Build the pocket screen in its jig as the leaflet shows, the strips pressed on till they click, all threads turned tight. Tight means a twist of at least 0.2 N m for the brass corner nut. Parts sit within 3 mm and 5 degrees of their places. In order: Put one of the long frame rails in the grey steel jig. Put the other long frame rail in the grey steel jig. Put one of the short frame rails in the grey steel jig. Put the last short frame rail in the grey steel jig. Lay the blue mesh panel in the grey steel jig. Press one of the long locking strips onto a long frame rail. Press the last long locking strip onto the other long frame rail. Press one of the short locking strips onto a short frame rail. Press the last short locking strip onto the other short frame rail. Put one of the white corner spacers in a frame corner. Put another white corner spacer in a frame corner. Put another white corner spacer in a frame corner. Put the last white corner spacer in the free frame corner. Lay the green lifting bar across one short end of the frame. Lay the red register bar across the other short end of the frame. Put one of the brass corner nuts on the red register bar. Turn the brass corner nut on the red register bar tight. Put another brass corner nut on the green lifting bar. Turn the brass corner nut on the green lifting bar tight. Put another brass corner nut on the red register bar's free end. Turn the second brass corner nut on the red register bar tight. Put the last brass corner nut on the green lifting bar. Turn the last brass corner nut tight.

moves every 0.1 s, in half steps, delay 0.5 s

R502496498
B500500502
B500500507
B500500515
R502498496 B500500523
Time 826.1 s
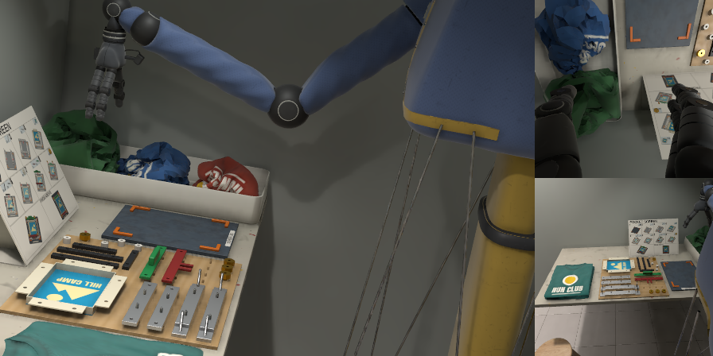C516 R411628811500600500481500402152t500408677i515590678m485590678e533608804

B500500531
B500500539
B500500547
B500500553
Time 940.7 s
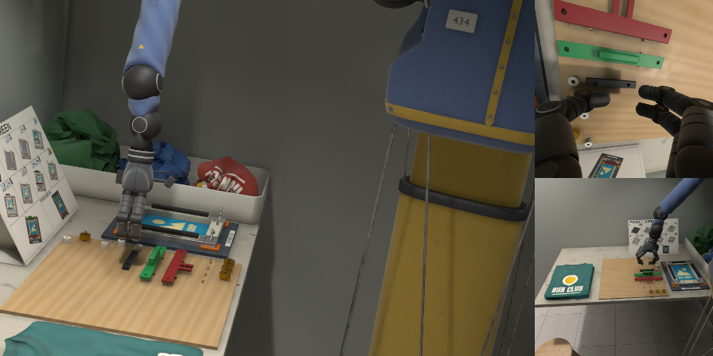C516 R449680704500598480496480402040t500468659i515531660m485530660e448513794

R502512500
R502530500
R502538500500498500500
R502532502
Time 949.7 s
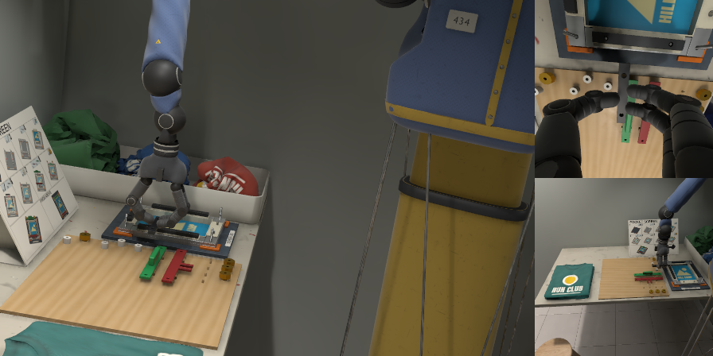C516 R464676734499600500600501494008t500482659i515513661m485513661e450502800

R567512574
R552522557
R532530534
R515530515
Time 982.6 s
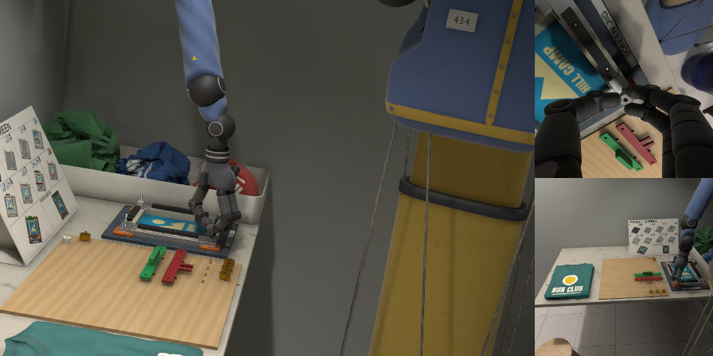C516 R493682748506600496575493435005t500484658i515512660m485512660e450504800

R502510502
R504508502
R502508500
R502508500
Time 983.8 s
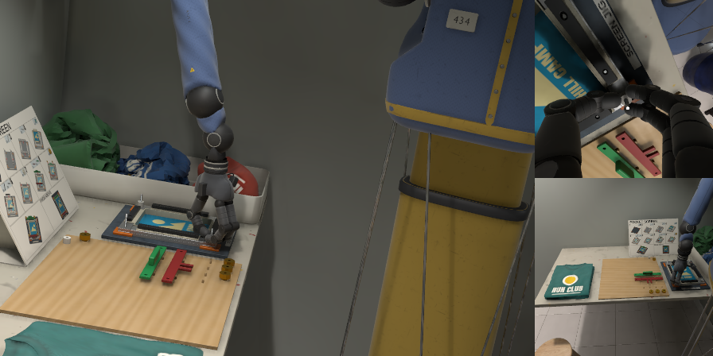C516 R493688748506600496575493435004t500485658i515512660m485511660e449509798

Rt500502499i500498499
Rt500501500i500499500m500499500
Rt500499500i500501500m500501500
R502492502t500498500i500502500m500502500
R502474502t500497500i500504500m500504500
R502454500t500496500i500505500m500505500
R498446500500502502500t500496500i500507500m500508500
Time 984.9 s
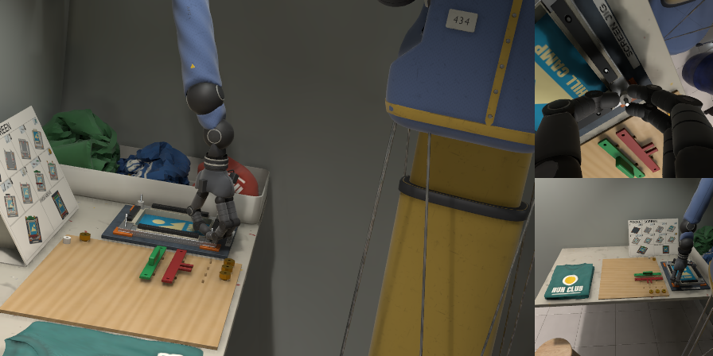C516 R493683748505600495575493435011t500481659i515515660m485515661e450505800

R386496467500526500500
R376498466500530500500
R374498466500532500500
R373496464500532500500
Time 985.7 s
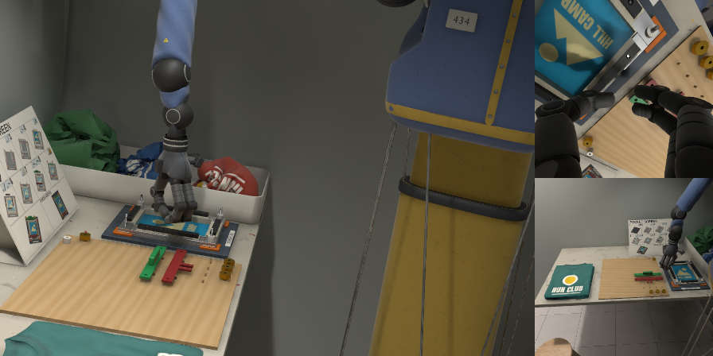C516 R460676739504600494555493417026t500475659i515524660m485524661e452497802

R381506466500528502500
R398518473500524502500
R424528479500520502500
R455534487500512502500
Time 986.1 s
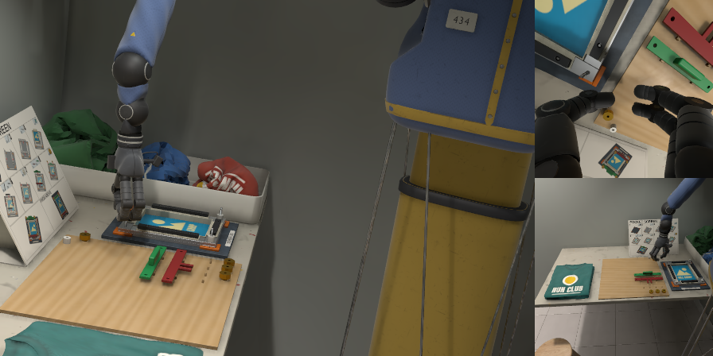C516 R433676732503600493535493407026t500475659i515524660m485524661e450502800

R480532495
R498520500
hold
R504498502500502502500
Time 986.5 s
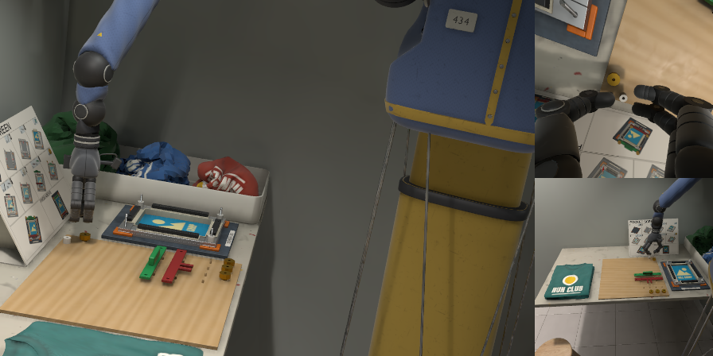C516 R411680725502600493518492402026t500475659i515524660m485524661e448511794

hold
hold
hold
hold
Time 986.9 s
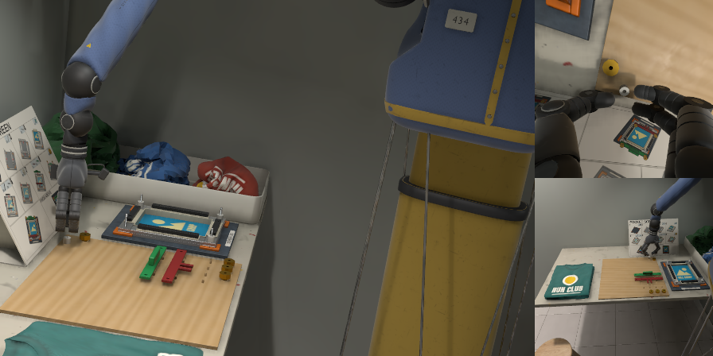C516 R408685725502600493516493402026t500475659i515524660m485524661e447515791

R502512500
R502528500
R504534500
R502528500
R502514502
hold
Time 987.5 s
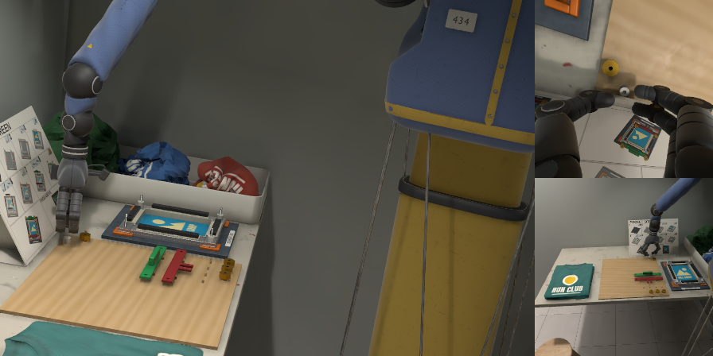C516 R408686725501600493515493401026t500475659i515524660m485524661e447516791

hold
R504496500t500506500i500496500m500495500
Rt500507500i500495500
Ri500495500m500494500
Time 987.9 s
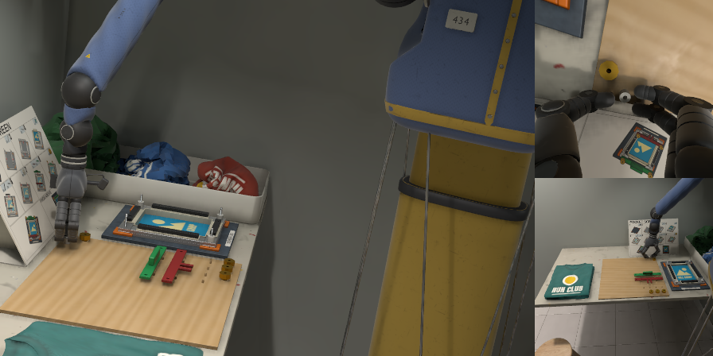C516 R408693725501600493515493401026t500475659i515524660m485524661e446521788

Ri500495500m500494500
Rt500502500i500495500m500494500
Rt500502500i500495500m500494500
Rt500503500i500495500m500494500
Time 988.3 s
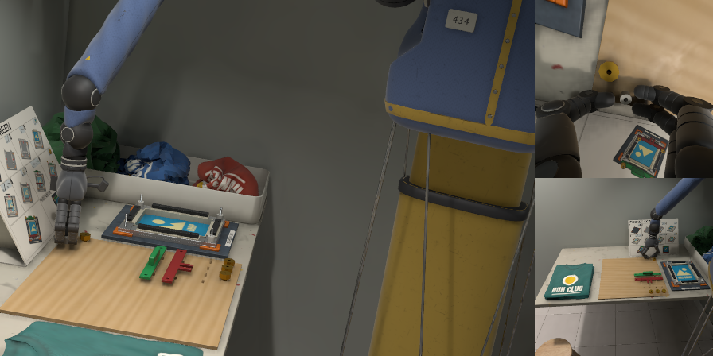C516 R408693725501600493515493401022t500477659i515522660m485522661e446521788

Rt500504500i500495500m500494500
Rt500499500i500499500m500494500
Rt500500499i500499499m500499499
Rt500502498i500498498m500498498
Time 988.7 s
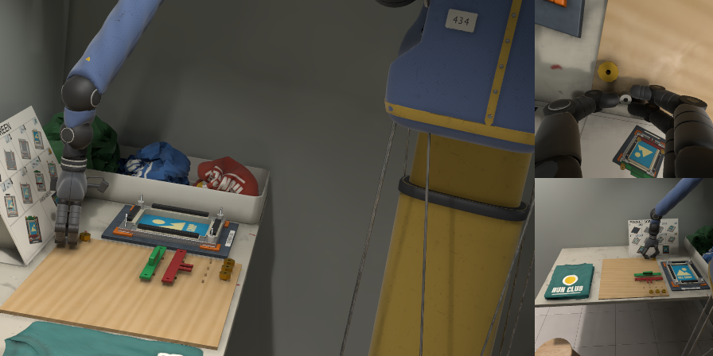C516 R408693724501600493515493401011t500482659i515516660m485515661e446521788

Rm500499498
hold
hold
R502476502
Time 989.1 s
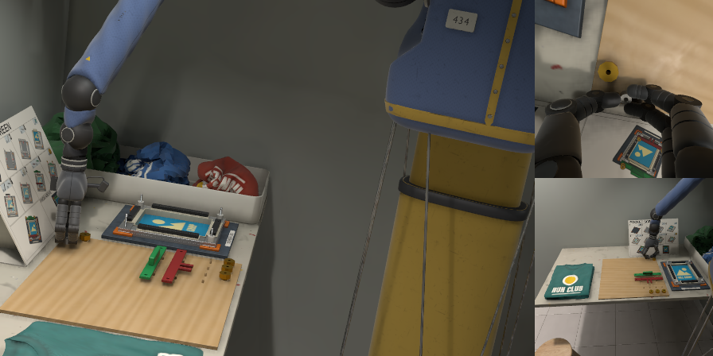C516 R408693725501600493515493401006t500483659i515513661m485510661e446521788

R504454504
R511428509500506500500
R521418519500514500500
R538420536500530500500
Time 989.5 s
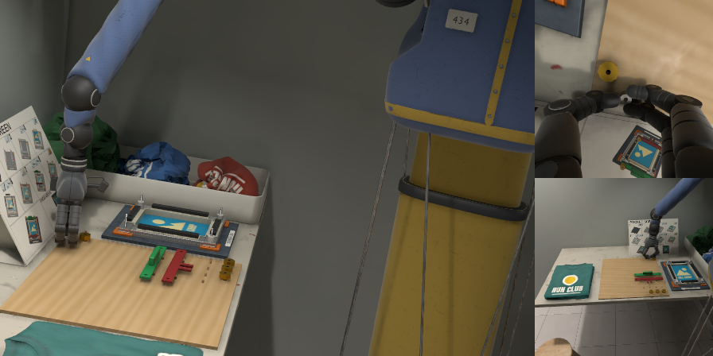C516 R408693725501600493515493401005t500484658i515513660m485510660e446521788

R560434552500546500500t500503499i500498499m500498499e521432551
R577456567500560498500i500497499
R587476574498566498500
R587494578500566498500
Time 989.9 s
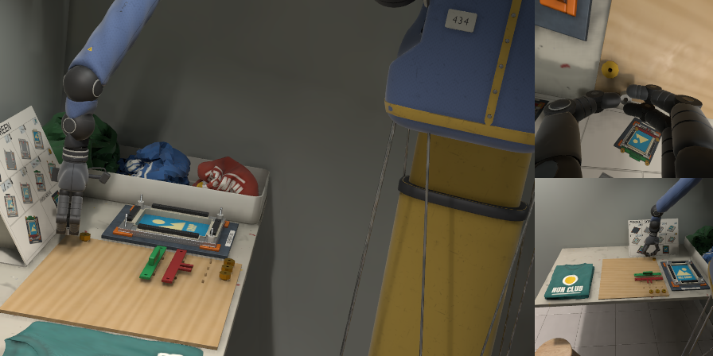C516 R409683726501600493512493401005t500484658i515513660m485510660e448511794

R581504571500562498500
R566514556500552498500
R549520545500540500500
R530528526500522500500
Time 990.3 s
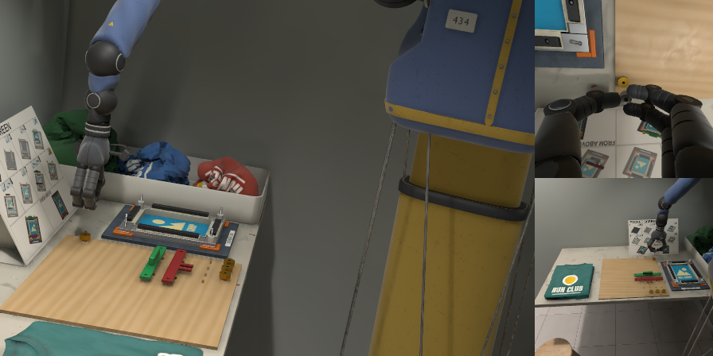C516 R422671736498600493478493403005t500484658i515513660m485510660e453496804

R515528511500508498500
R504518502
R502504502500500500500
hold
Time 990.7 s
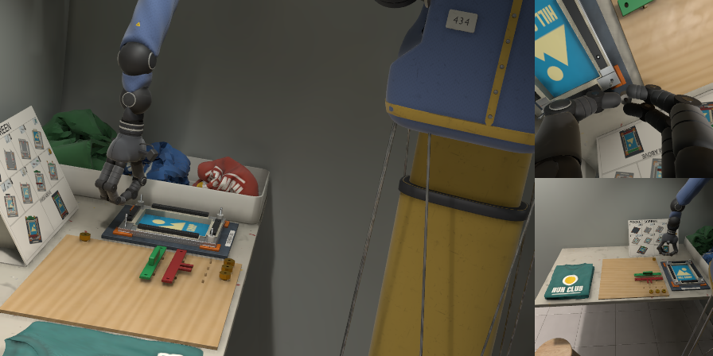C516 R437673750496600495440493420004t500484658i515512660m485510660e455491807

hold
R504498500
R502500500
R502504500
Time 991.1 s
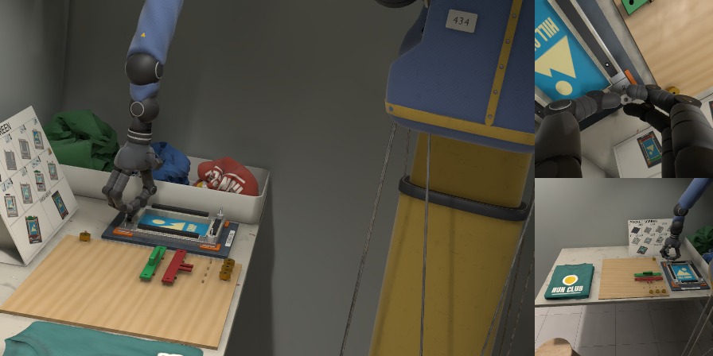C516 R439678752496600495435493424004t500484658i515512660m485510660e454494806

R502506500
R502508500
R502508502
R502510502
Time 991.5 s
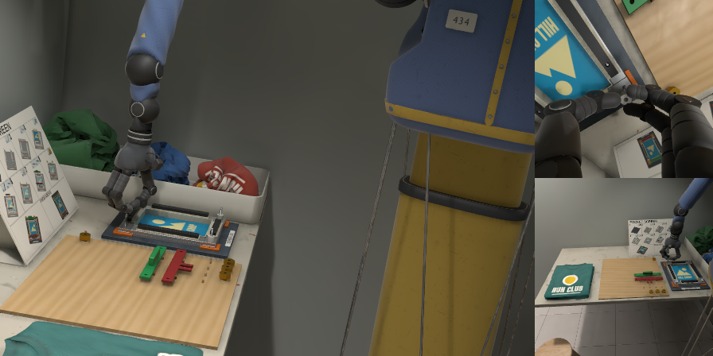C516 R439678752496600495435493424004t500484658i515512660m485510660e454494806

R502510500
R502508500
R502508502
R502508502
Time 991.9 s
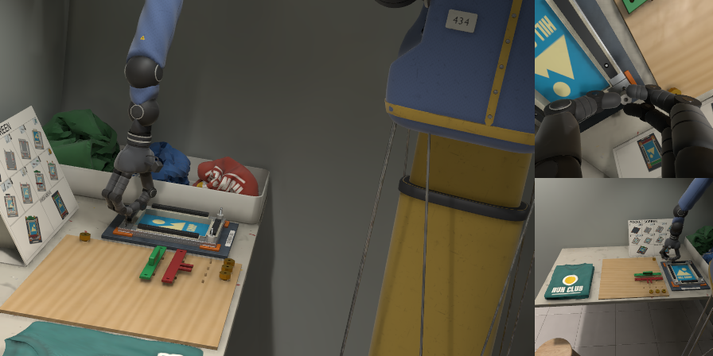C516 R439680752496600495435493424004t500484658i515512660m485510660e453496805

R504508500
R504508500
R502510500
R502510500
